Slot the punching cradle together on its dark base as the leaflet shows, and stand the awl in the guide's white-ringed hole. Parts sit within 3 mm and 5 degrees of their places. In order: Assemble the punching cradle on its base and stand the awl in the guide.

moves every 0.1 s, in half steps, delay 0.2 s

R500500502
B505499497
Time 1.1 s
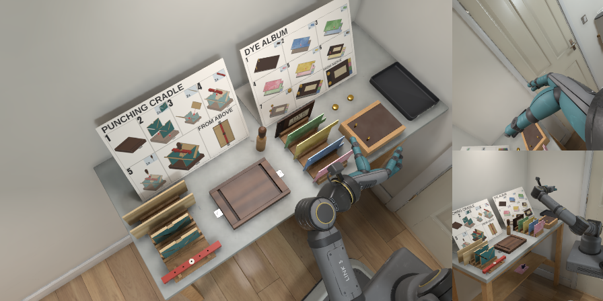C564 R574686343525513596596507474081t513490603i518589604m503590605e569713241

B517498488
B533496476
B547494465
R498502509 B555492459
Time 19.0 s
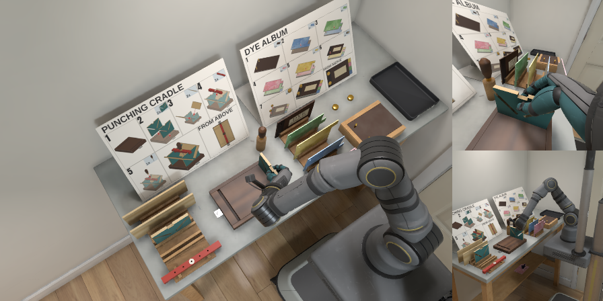C564 R526768364472577557588497548009t513529605i519550606m503551605e572679331

Ri499505500
hold
hold
hold
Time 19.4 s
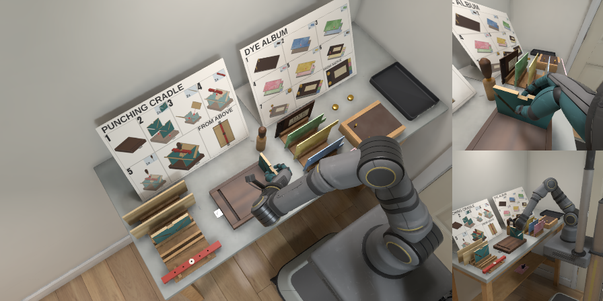C564 R526768364472577557588497548021t513523604i518556605m503557605e572679331

Rt499500501
hold
R500482502
R502454502
R500422500
R498398498500498500500
R471408485500480500500
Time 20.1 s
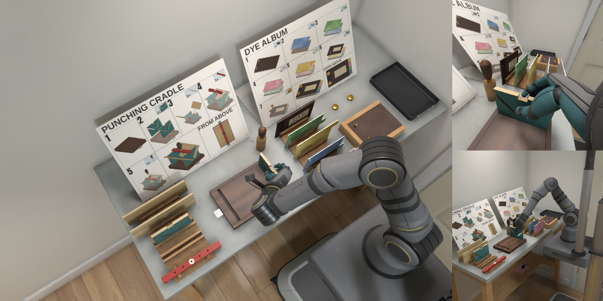C564 R526764364472577556588497548022t512522605i518557606m503557605e575676329

R434438466500454500500
R398474446498430500500
R378498436498418500500
R369510433498412500500
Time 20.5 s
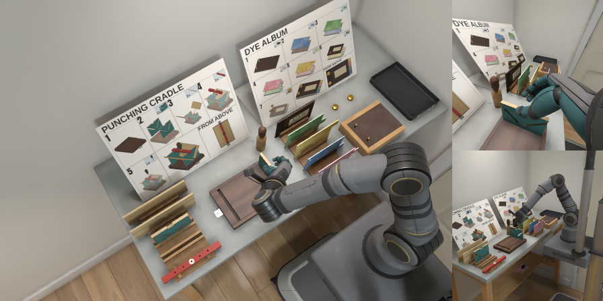C564 R520751360464578552580497560021t512523605i518557606m503557605e580671322

R367516432498410502500
R365516430498408502500
R365516432498408502500
R365516432496408501500
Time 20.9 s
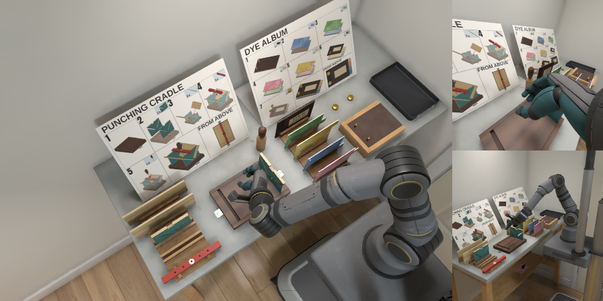C564 R498752349444578529543498590021t512523605i518557606m503557605e577673323

R365516434496410501500e465536539
R365516432496410501500
R365516434496410503500
R377514440498418502500
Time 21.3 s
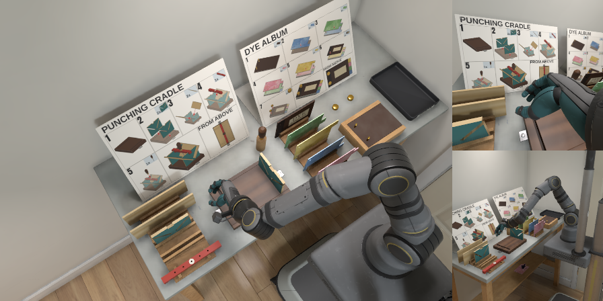C564 R475755336438579497494499600021t512523605i518557606m503557605e571678328

R397512452498432502500
R431508468498452502500
R462504485
hold
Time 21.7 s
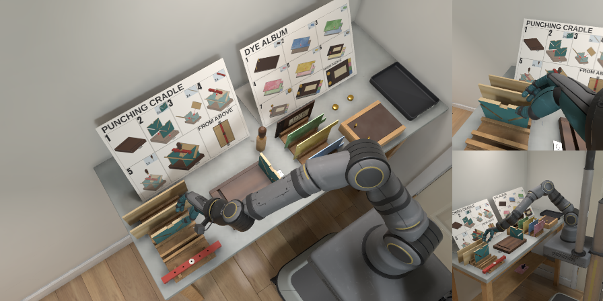C564 R456757326445578471452500588021t512523605i518557606m503557605e564686333

hold
hold
R500502502
R498518498
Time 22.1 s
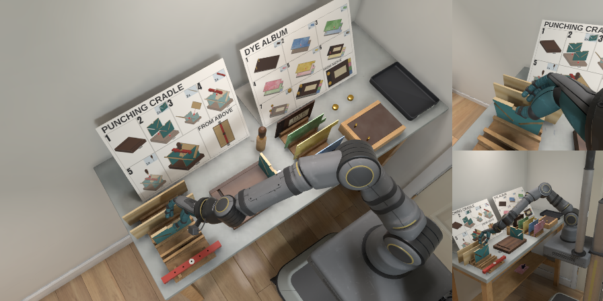C564 R453757324447578466446500584021t512523605i518557606m503557605e563688334

R495536495
R492552491
R490560492
R490560492
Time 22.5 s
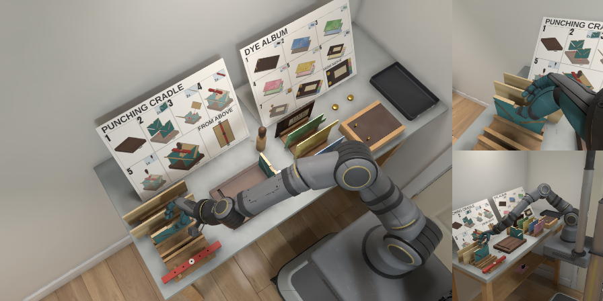C564 R452762323447578466446500584021t512523605i518557606m503557605e561690334

R491552494
R495534495
R498518498500500502500
hold
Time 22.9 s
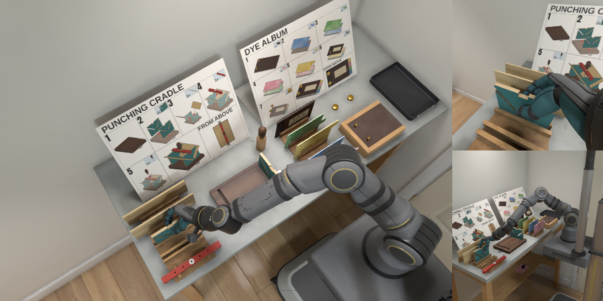C564 R450771322447578466446500584021t512523605i518557606m503557605e556696335

hold
R502498502
hold
Rt500507500i500494500m501496501
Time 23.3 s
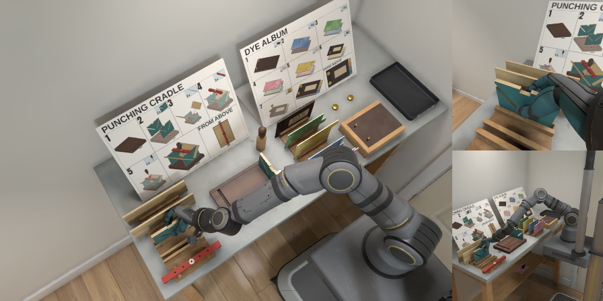C564 R450772322447577466446500584021t512523605i518557606m503557605e556696335

hold
Ri500494499m500495500
Rt500507499i500493499m500494499
Rt500506500i500494500m500494500
Rt500506500m500495500
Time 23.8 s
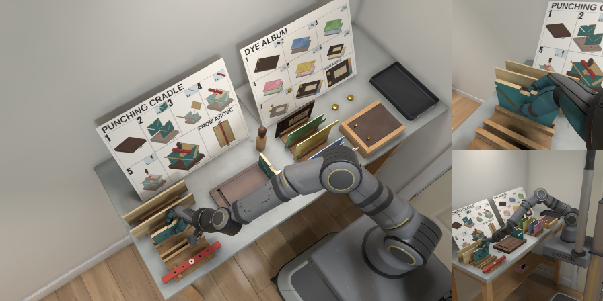C564 R450772322447577466446500584010t512529605i518551605m503552606e556696335

Rt500500499i500501500m500495500
Rt501506498i500497499m500499499
Rt501511496i499493497m500498498
Rt502517494i499490496m500497497
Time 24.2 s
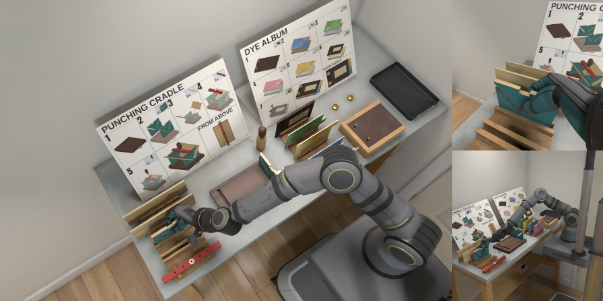C564 R450772322447577466446500584006t512530605i518548606m503548606e556696335

hold
Rm500495498
hold
hold
hold
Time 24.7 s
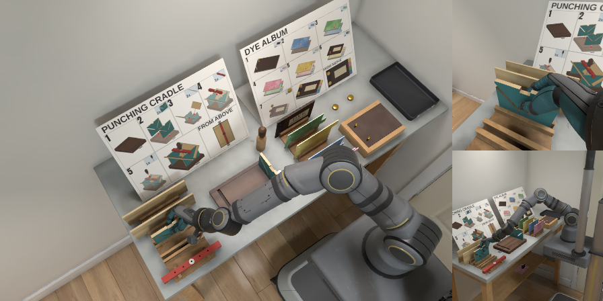C564 R450772322447577466446500584003t513532605i518547605m503548605e556696335

hold
R502496502
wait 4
R502470502
R507442503e522470496
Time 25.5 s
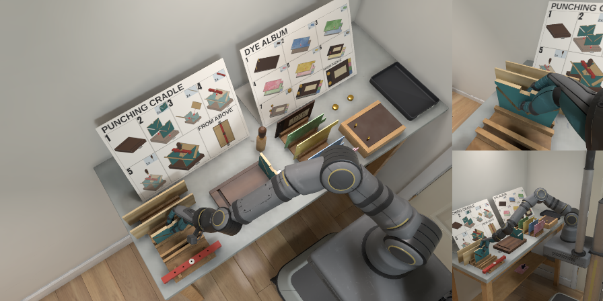C564 R450772322447577466446500584003t512532605i517548605m503548605e556696335

R527420515
R557422530
R593442549t501514495
R622470564500502500500
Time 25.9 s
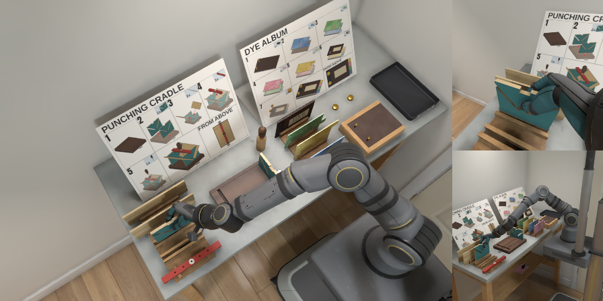C564 R454761324447577466446499584003t512532605i517548605m503548605e562689334

R637492569498516498500e598436504
R637506566498534498500
R611510550498558498500
R582512533500574500500
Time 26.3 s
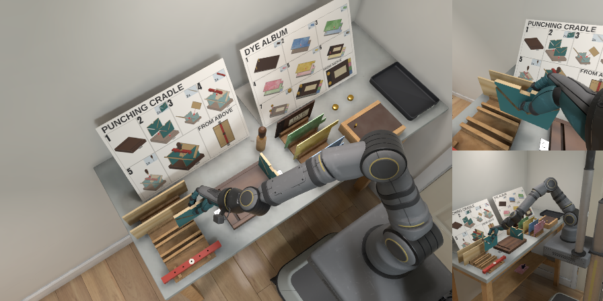C564 R473758334444577470452500588003t512532605i517547605m503548605e578678335

R552512517500584500500
R536512507500588498500
R527512505500590498500
R525512503500592498500
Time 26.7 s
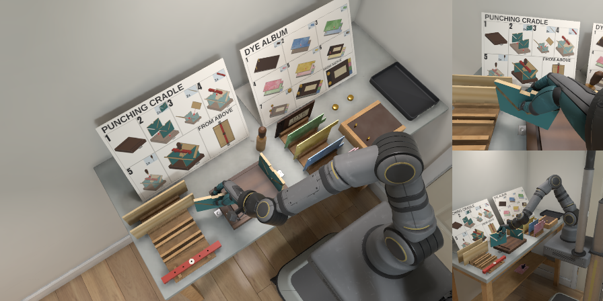C564 R484759339436577495493500600003t512532605i517547605m503548605e577676331

R525512501500592498500
R525512501500590498500e422558495
R523512502502590498500
R521514502502588498500
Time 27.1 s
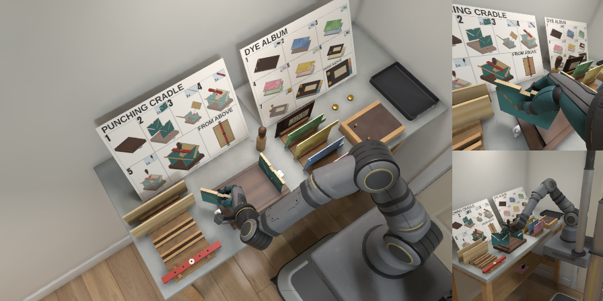C564 R488761341442577526542501591003t512532605i517547605m503548605e565682329

R517512503502580500500
R515510503500568500500
R511506502500546500500
hold
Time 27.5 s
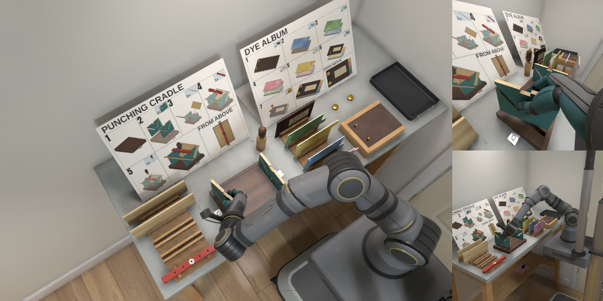C564 R491763342460577549578500563003t512532605i517547605m503548605e555692327

hold
hold
hold
R499510506500502500500
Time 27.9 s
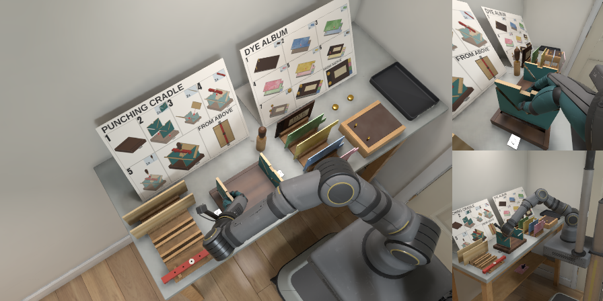C564 R492764342466578553584500554003t512532605i517547605m503548605e553695327

R498520509
R498522509
R499512504500502500500
hold
hold
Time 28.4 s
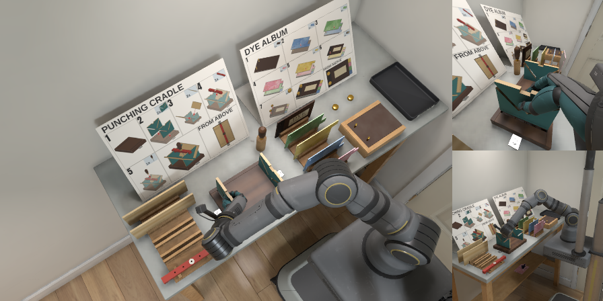C564 R492767343467578553585500553003t512532605i517547605m503548605e551697327

hold
R502500502
R502502500
R504506499498500498500
R502510500
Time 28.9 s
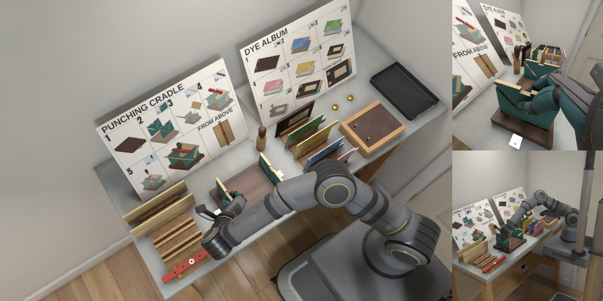C564 R492767343467578554585500553003t512532605i517547605m503548605e551697327

R502512500
R502514502500500500500
R502514500
R502514502
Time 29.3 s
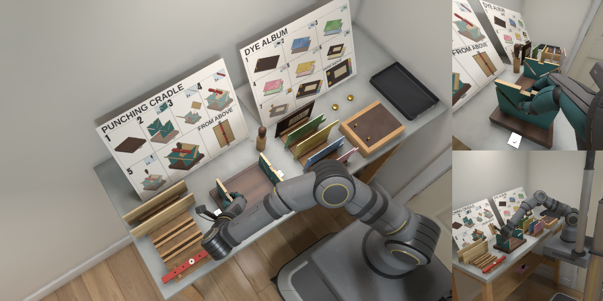C564 R492769343468578553585500552003t512532605i517547605m503548605e551698327

R500512500
R500510502
R500508502
R502504502
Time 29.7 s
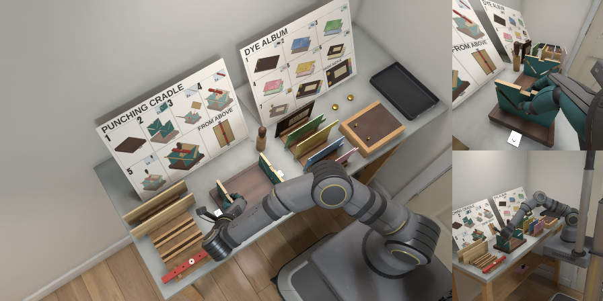C564 R492771343467578553585500552003t512532605i517547605m503548605e550699327

hold
R500498502
hold
hold
R502500502
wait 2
Rt500510497i500494498m501497499
Rt500502500i500499500m500499500
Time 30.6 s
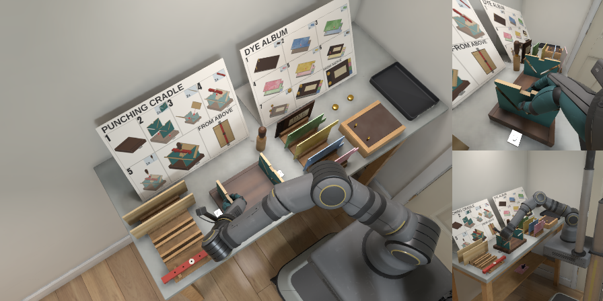C564 R492771343467578553585500553005t512531605i518548606m503548606e550699327

Rt500499500i500501500m500501500
Rt500499500i500502500m499502500
Rt500498500i500502500m500502500
Rt500498500i500503500m500503500
Rt500493500i500506500m500506500
hold
Rt501495499
Rm501501500
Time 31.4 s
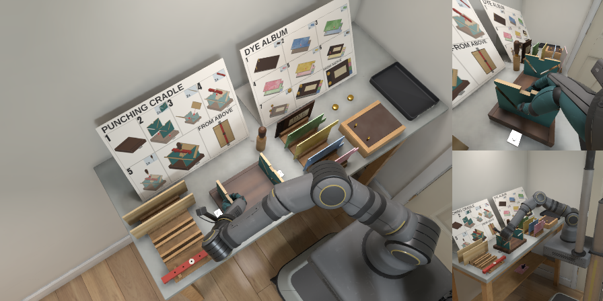C564 R492772343467578553585500553014t512527605i518553605m503553605e550699327

hold
hold
hold
hold
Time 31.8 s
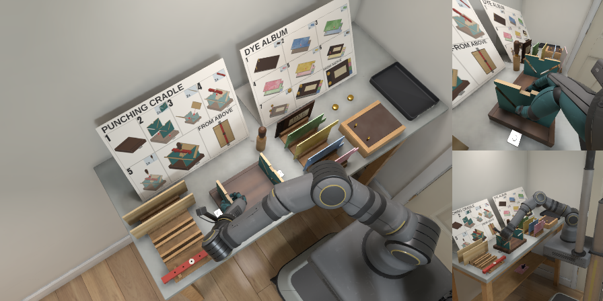C564 R492771343467578553585500553020t513523604i518555606m504556605e550699327

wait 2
R500490502
R500466502
R500438502
R500412500500498500500
R492404501500490500500
R468422504500468500500
